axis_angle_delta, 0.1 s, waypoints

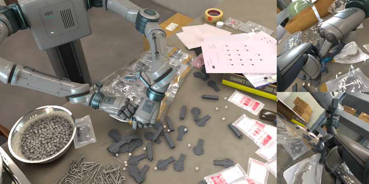R 627 88 820, 45 42 -79, 57 54 62, 0, tips 16 40 104, 21 50 102, 7 32 70, -8 29 64, -17 31 56. L 655 100 803, -19 -1 -98, -54 84 10, 0, tips 18 -35 104, 19 -60 104, 7 -33 70, -8 -29 64, -17 -31 57. Camera 1129 -127 1562, -60 29 -74, 48 88 -5

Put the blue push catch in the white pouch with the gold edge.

right position: -0.2 0.1 0.2; gripper: 0.1; thumb: 0.2 0.8 -0.5; index: 0.1 -0.6 -0.5; middle: 0.0 0.0 0.0; ring: 0.0 0.0 -0.1; little: 0.0 0.0 0.1
left position: -0.2 0.1 0.2; rotation: -0.23 0.97 0.07 0.1; thumb: 0.2 -1.4 -0.9; index: 0.3 1.4 -0.9; middle: 0.0 0.0 0.1; ring: -0.1 0.0 -0.1; little: 0.1 0.0 0.1
